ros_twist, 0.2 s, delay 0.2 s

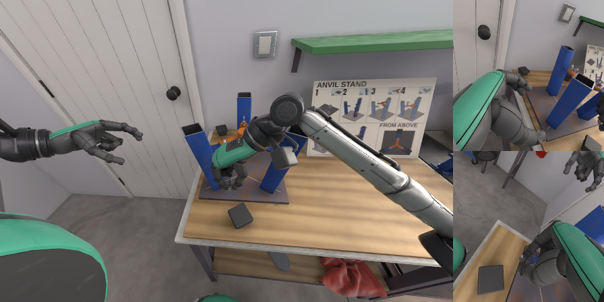R 364 124 163, -5 0 -100, -25 97 1, 2, tips 15 33 124, 16 57 125, 7 44 66, -9 41 59, -21 40 53. L 339 385 245, 26 -77 -58, -96 -25 -11, 72, tips 15 -4 124, 23 -90 125, 7 -90 126, -10 -40 66, -22 -39 59. Base. Head 21 32. Camera 153 32 473, 70 30 -65, 35 -93 -6

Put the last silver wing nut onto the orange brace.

right_twist: {linear: {x: 0.164, y: 0.043, z: 0.148}, angular: {x: -0.14, y: -0.07, z: -0.67}}
right_gripper: {position: 0.000}
right_thumb: {thumb_x: -0.005, thumb_y: -0.027, thumb_z: 0.005}
right_index: {index_x: -0.007, index_y: 0.028, index_z: 0.010}
right_middle: {middle_x: 0.000, middle_y: 0.005, middle_z: -0.006}
right_ring: {ring_x: 0.000, ring_y: 0.000, ring_z: 0.000}
right_little: {little_x: 0.000, little_y: 0.000, little_z: 0.000}
left_twist: {linear: {x: 0.000, y: 0.000, z: 0.000}, angular: {x: 0.00, y: 0.00, z: 0.00}}
left_gripper: {position: 0.072}
left_thumb: {thumb_x: 0.000, thumb_y: 0.000, thumb_z: 0.000}
left_index: {index_x: 0.000, index_y: 0.000, index_z: 0.000}
left_middle: {middle_x: 0.000, middle_y: 0.000, middle_z: 0.000}
left_ring: {ring_x: 0.000, ring_y: 0.000, ring_z: 0.000}
left_little: {little_x: 0.000, little_y: 0.000, little_z: 0.000}
cmd_vel: {linear: {x: 0.000, y: 0.000}, angular: {z: 0.00}}
head: {pan: 0.00, tilt: 0.00}
